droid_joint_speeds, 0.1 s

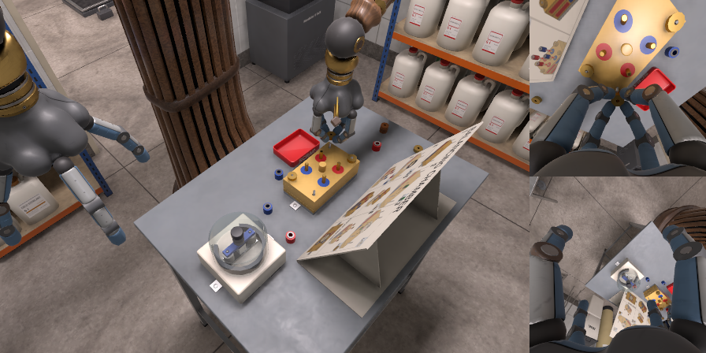R joints 107 106 -84 117 107 -88 -73, 412 -627 373, 0 0 -100, 10 99 0, 195, tips 0 -110 179, 109 0 179, 0 109 179, -109 0 179. L joints 16 99 -114 114 -91 64 -8, 521 -48 116, -1 0 -100, -23 -97 0, 19, tips 0 19 179, 19 0 178, 0 -20 178, -20 0 178. Torso joints 402. Base. Camera 868 -687 816, -43 46 -78, 76 65 -5

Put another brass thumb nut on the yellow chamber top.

[0.00, 0.00, 0.00, 0.00, 0.00, 0.00, 0.00, 0.00, 0.000, 0.000, 0.000, 0.000, 0.000, 0.000, 0.000, 0.000, 0.000, 0.000, 0.000, 0.000, -0.02, -0.04, -0.02, -0.04, -0.03, -0.01, -0.01, 0.98, 0.000, 0.000, 0.000, 0.000, 0.000, 0.000, 0.000, 0.000, 0.000, 0.000, 0.000, 0.000, 0.000, 0.000, 0.000, 0.00]
